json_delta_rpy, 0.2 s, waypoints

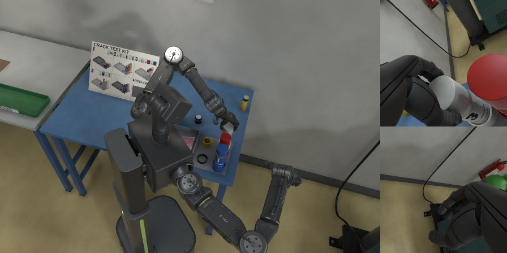R 480 -348 212, 1 0 -100, 100 0 1, 27, tips 13 20 104, 17 59 105, 3 59 105, -10 59 102, -23 61 92. L 456 43 163, 0 0 -100, -90 44 0, 51, tips 12 -8 104, 18 -72 105, 3 -71 105, -11 -63 102, -23 -66 91. Base. Camera -258 -655 1356, 36 52 -78, 86 -50 6

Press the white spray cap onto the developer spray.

{"right": {"position": {"x": -0.1, "y": -0.1, "z": 0.0}, "thumb": {"thumb_x": -0.3, "thumb_y": 0.2, "thumb_z": 0.0}, "index": {"index_x": 0.0, "index_y": 0.1, "index_z": 0.0}, "middle": {"middle_x": 0.0, "middle_y": 0.2, "middle_z": 0.1}, "ring": {"ring_x": 0.1, "ring_y": -0.3, "ring_z": -0.3}, "little": {"little_x": 0.1, "little_y": 0.1, "little_z": 0.0}}, "left": {"position": {"x": 0.2, "y": 0.2, "z": 0.5}, "grip": 0.83, "thumb": {"thumb_x": 1.0, "thumb_y": 10.0, "thumb_z": 0.0}, "index": {"index_x": 0.0, "index_y": -9.0, "index_z": 0.0}, "middle": {"middle_x": 0.0, "middle_y": -10.0, "middle_z": 0.0}, "ring": {"ring_x": 0.0, "ring_y": -14.0, "ring_z": 1.0}, "little": {"little_x": 0.0, "little_y": -14.0, "little_z": -1.0}}, "base": {"forward": -0.1, "left": 0.0, "turn_left": 0.0}}
